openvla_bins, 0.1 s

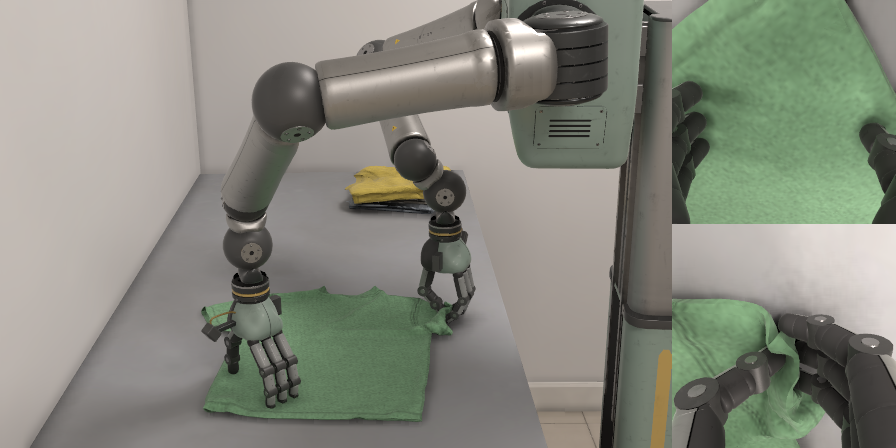R 206 161 1762, 5 94 33, 91 9 -40, 3, tips 0 -7 142, 23 5 145, 0 13 146, -23 7 145. L -128 252 1532, 3 94 34, -66 -23 71, 114, tips 0 66 145, 23 -65 147, 0 -65 146, -23 -65 146. Base. Camera 763, -3 -94 -33

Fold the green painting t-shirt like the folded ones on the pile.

129 126 127 128 130 128 0 128 128 128 128 128 128 128 128 128 128 128 128 128 128 128 128 128 128 228 128 128 128 128 128 128 128 128 128 128 128 128 128 128 128
